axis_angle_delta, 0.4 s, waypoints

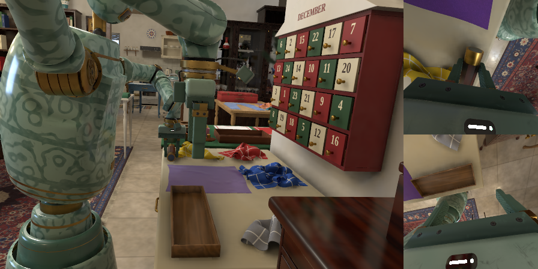R 396 -376 984, 0 1 -100, 0 -100 -1, 110. L 363 265 771, 0 0 -100, -100 1 0, 36. Base. Camera 342 -908 1118, 12 97 -21, 99 -11 6

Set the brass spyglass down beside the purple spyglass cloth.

right position: -0.1 0.6 -0.5; rotation: 0.02 0.03 -1.00 3.7; gripper: 7.0
left position: 0.0 0.0 1.1; rotation: -0.90 0.26 0.36 0.2; gripper: 2.6
base: 0.0 0.0 0.0
